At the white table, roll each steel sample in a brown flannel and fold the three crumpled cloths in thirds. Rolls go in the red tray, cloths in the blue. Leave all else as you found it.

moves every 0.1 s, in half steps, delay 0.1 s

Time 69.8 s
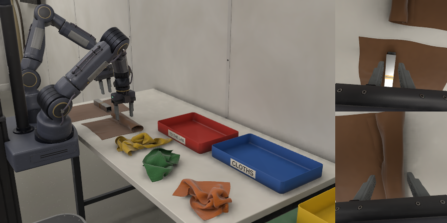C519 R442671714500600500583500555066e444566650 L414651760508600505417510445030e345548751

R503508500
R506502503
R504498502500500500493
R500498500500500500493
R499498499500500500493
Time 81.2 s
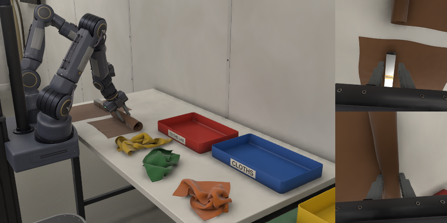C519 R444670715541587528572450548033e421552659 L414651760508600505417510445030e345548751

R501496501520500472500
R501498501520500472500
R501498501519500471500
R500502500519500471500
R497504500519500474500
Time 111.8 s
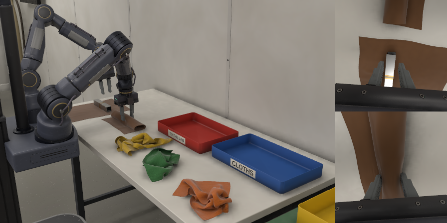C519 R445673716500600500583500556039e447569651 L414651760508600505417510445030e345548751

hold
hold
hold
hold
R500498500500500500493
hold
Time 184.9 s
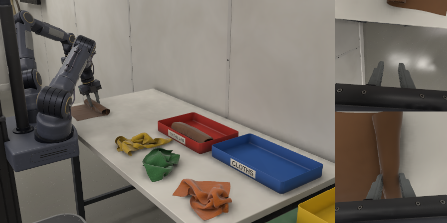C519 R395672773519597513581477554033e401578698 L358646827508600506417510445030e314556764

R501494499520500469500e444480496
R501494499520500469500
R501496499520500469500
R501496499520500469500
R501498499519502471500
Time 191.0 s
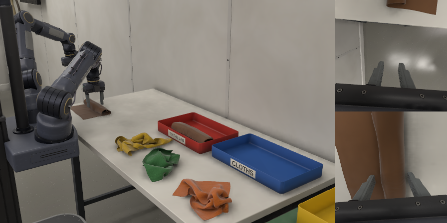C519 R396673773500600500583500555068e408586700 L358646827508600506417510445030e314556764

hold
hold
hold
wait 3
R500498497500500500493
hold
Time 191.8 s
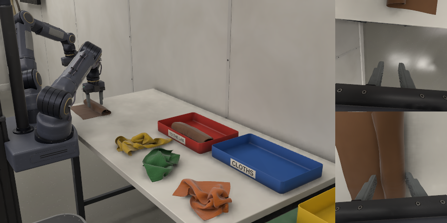C519 R395673773500600500583500555061e408587701 L358646827508600506417510445030e314556764

R500498497500500500492
hold
R500498497500500500493
hold
R499498499500500500493
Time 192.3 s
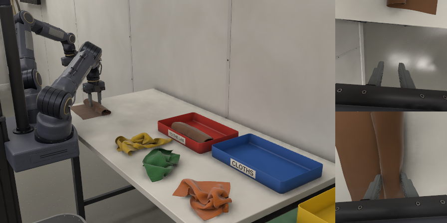C519 R396673773500600500583500555039e408587701 L358646827508600506417510445030e314556764

hold
R499498496500500500493
hold
R500498497500500500493
R499498499500500500504
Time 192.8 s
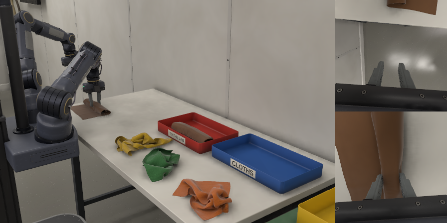C519 R396673773500600500583500555034e408587701 L358646827508600506417510445030e314556764

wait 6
R500498497
hold
hold
R499496496503500497500
R499492496509500489500
R499488496516500476500
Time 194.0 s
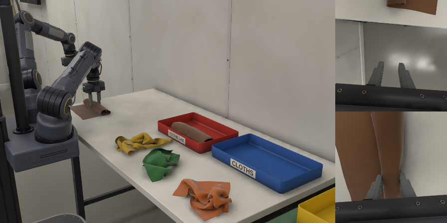C519 R395673773501600500583499555034e408586700 L358646828508600506417510445030e314556764

R500488497519500471500
R499490499520500469500
R501494499520500469500
R501494499520500469500
R503494500519500471500
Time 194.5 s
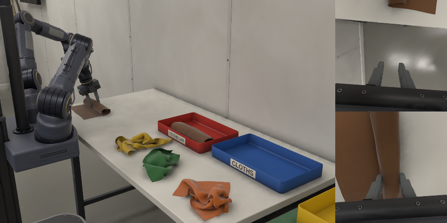C519 R395671773525596516580471553034e398576697 L358646827508600506417510445030e314556764

R501494499519500471500
R501496499520500469500
R501496499520500469500e428498500
R501496499520500469500
R501498499520500469500
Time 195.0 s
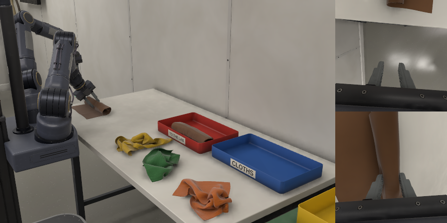C519 R396671774548582532568442545034e381572696 L358646827508600506417510445030e314556764

R501498499520500469500
R501500499520500469500
R501502499520500469500
R500506497519500471500
R500502497512500480500
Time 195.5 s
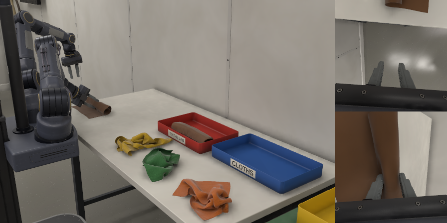C519 R397671774568558545549419532034e359578696 L358646827508600506417510445030e314556764

R499500496506500492500
hold
hold
hold
R501498499500500500510
R501498499500500500506
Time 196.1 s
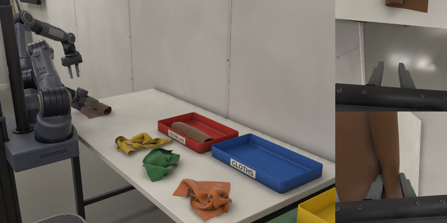C519 R397672774572550548541413528034e353582696 L358646827508600506417510445030e314556764

hold
hold
R493496493
R487492490
R483488488e504488496
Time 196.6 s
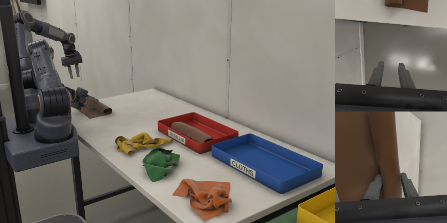C519 R396671773572550548542413528040e353582695 L358646828508600506417510445030e314556764

R486484488499500501528e516482496
R492482491491502514500
R494480494482502525500
R497474497480500531500
R497472494480500531500
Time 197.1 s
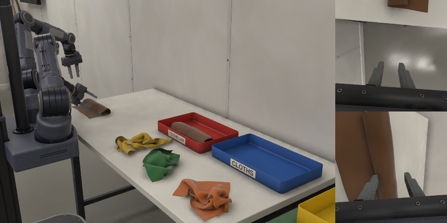C519 R393667772566562543552421534062e361574694 L358646827508600506417510445030e314556764

R497474494481500532500
R497482497479500533500
R499494499480500531500
R499500499481500529500
R500504497481500529500
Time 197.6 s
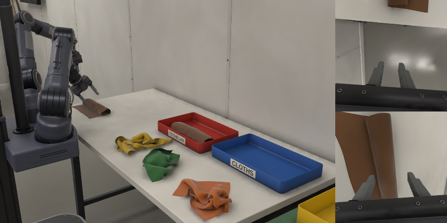C519 R393663771545585529571447547068e382567693 L358646827508600506417510445030e314556764

R501502499481500529500
R504502499481498529500
R506502500482498528500
R507502502482500528500
R506500503481500529500
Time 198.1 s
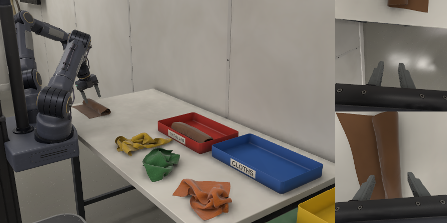C519 R394664772521597514580475554068e399572695 L358646827508600506417510445030e314556764

R508500503481500529500
R508500503482500528500
R506500500488500517500
hold
R497498497
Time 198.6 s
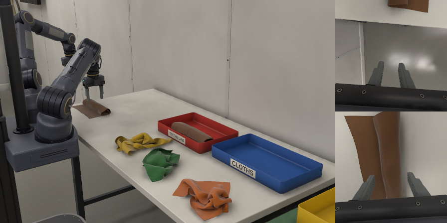C519 R396664773500600499583501556068e408583699 L358646828508600506417510445030e314556764

hold
R500502497
R500516497
R500530500
R500534500
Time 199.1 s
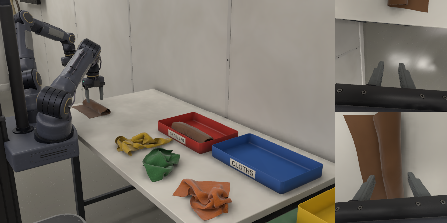C519 R396667773500600499583500556068e408583699 L358646827508600506417510445030e314556764

R500528500503502500500
R500520497
R500512497
hold
hold
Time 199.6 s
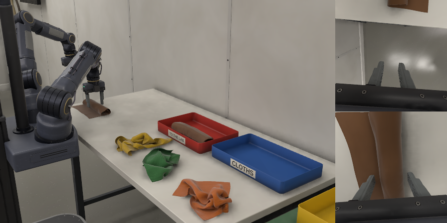C519 R396673773500600500584500555068e408586700 L358646827508600506417510445030e314556764

R499498499500500500493
hold
hold
R500498497500500500493
hold
R500498497500500500493
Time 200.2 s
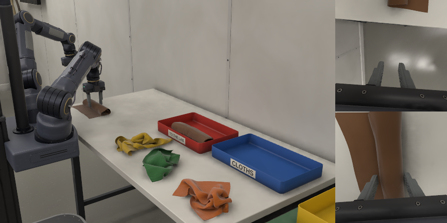C519 R396673774500600500584500555054e408587701 L358646827508600506417510445030e314556764

hold
R500498497501500499497
hold
hold
hold
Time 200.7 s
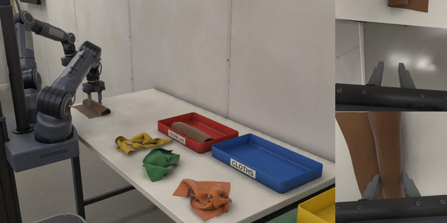C519 R396673774501600501584499555045e408586701 L358646827508600506417510445030e314556764

R499498499500500500493
hold
R499498496500500500493
R500498497
R500498497500500500493
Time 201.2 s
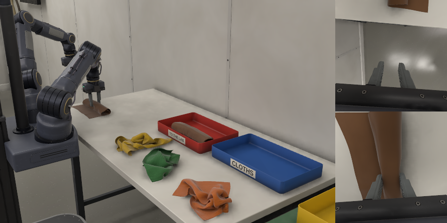C519 R395673773500600500584499555033e408586701 L358646828508600506417510445030e314556764

hold
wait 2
R500498497501500499500
R500494497509500489500
R500490497516500476500
R497488497519500471500
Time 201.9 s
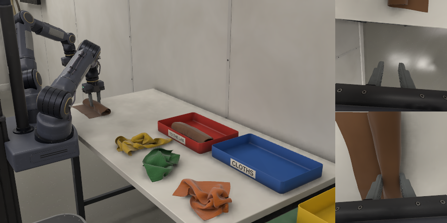C519 R396672774506600504583493555033e407585700 L358646828508600506417510445030e314556764

R499490499520500469500
R501492499520500469500
R501492499520500469500
R499494499520500469500
R501496499519500471500
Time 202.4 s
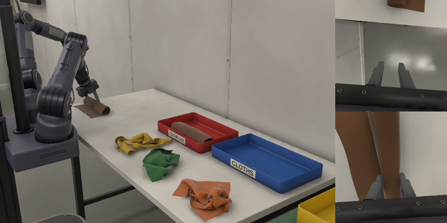C519 R396671774532592522577461550033e394574697 L358646827508600506417510445030e314556764

R501496499519500471500
R501496499520500469500
R500498497520500469500e425508500
R501498499520500469500
R501498499520500469500
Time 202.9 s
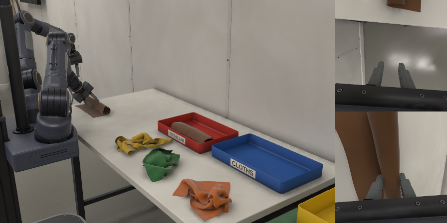C519 R396671774555575537563434541033e375573696 L358646827508600506417510445030e314556764

R500500497520500469500
R499502499520500469504
R500504497518500472500
R500502497513500482500
hold
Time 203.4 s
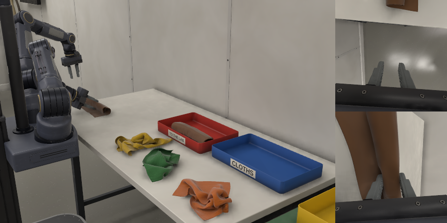C519 R396672774571551548543414528033e355581695 L358646827508600506417510445030e314556764

hold
hold
hold
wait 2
Re520498509
Re534496512
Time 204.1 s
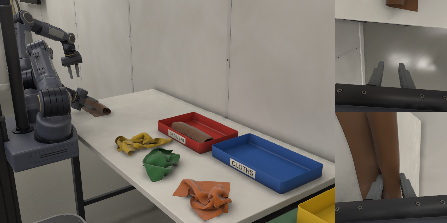C519 R396672774572550549542413527033e352582695 L358646827508600506417510445030e314556764

R500500500500500500510e532496511
R499498499500500500507e517500506
hold
hold
R497502494
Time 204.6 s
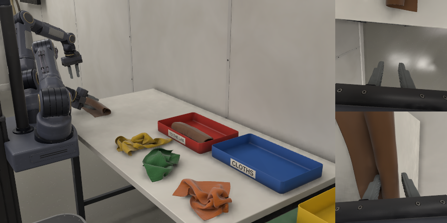C519 R397671774572549548541413527042e358581697 L358646827508600506417510445030e314556764

R492498491
R486492488
R485486487
R487482490497500506527
R493480493487500518500
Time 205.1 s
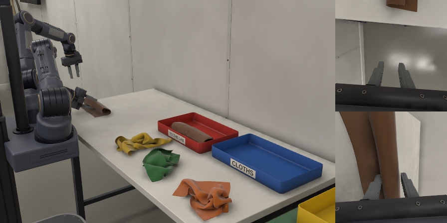C519 R394670773572550548542413527040e357580696 L358646828508600506417510445030e314556764

R497478494481500526500
R499472496478500532500
R496474496479500533500
R497478497481500532500
R497486497480500531500
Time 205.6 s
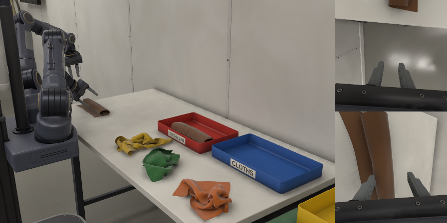C519 R393665772558571539560430539067e373569693 L358646827508600506417510445030e314556764

R499496499480500531500
R500502497481500529500
R501502499481500529500
R503502500481500529500
R503502500481500529500
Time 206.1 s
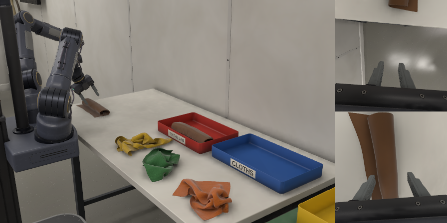C519 R393664772536590524575457550067e392569694 L358646827508600506417510445030e314556764

R506502500482500528500
R507502502482500528500
R507502502481500529500
R508500503481500529500
R508500503484500524500
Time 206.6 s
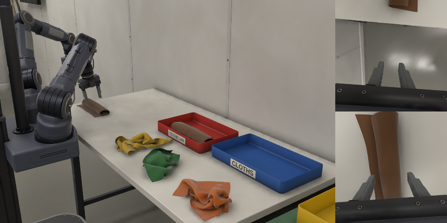C519 R394664773511599508583487555067e405578697 L358646827508600506417510445030e314556764

hold
hold
hold
hold
R500514497
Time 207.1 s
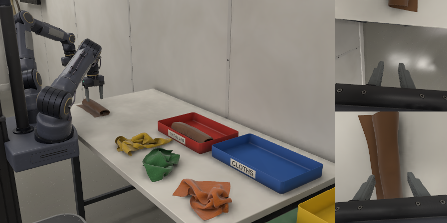C519 R395665773500600500583500555067e408583699 L358646827508600506417510445030e314556764

R500530497
R500536497
R499528499
R499518499
R500510497
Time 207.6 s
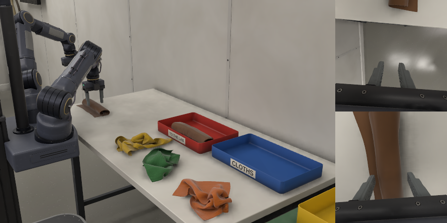C519 R395671773500600500583500555067e408586700 L358646828508600506417510445030e314556764

R500504497
hold
hold
R500498497500500500493
hold
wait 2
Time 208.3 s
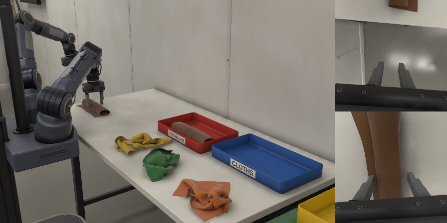C519 R395673773500600500584499555067e408587701 L358646827508600506417510445030e314556764

hold
R500498497500500500493
hold
R499498499501500501492
hold
